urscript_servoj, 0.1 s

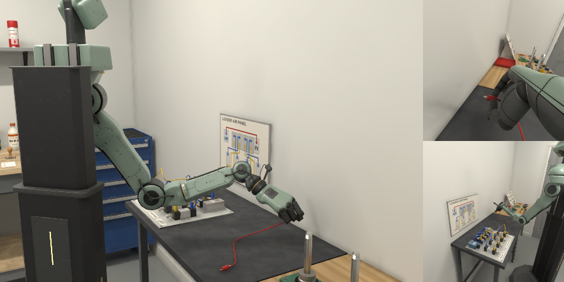R joints 71 25 84 -33 -64 78, 236 -717 87, 25 -48 -84, -74 -66 16, 0, tips 22 41 128, 24 68 130, 8 52 78, -13 50 70. Torso joints 668. Base. Camera -1187 -768 651, 95 24 -19, 25 -97 0
servoj([1.2389, 0.4445, 1.4589, -0.5679, -1.1220, 1.3618])
rq_move(255)
set_thumb([0.022, 0.041, 0.128])
set_index([0.024, 0.068, 0.130])
set_middle([0.008, 0.052, 0.078])
set_ring([-0.013, 0.050, 0.070])
set_torso([0.668])
set_base([0.000, 0.000, 0.0000])

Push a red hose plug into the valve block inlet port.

servoj([1.2411, 0.3937, 1.6629, -0.6291, -1.1667, 1.2673])
set_thumb([0.024, 0.053, 0.123])
set_index([0.026, 0.057, 0.124])
set_middle([0.008, 0.054, 0.076])
set_ring([-0.013, 0.050, 0.068])
set_base([0.000, 0.000, 0.0001])
